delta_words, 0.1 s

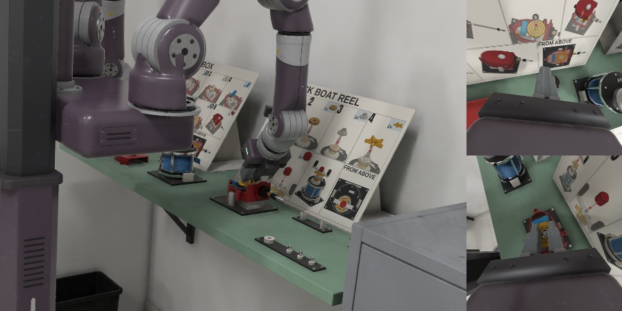R 76 432 1588, -27 69 68, 93 0 37, 19. L -149 413 1960, 68 71 20, 28 0 -96, 0. Base. Camera 511, 2 24 97, 100 -8 0

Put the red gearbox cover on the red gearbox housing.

R right 1 up 16 near 1 cw 1 L left 13 down 3 near 9 cw 6 tipleft 2 open 40 B500500500
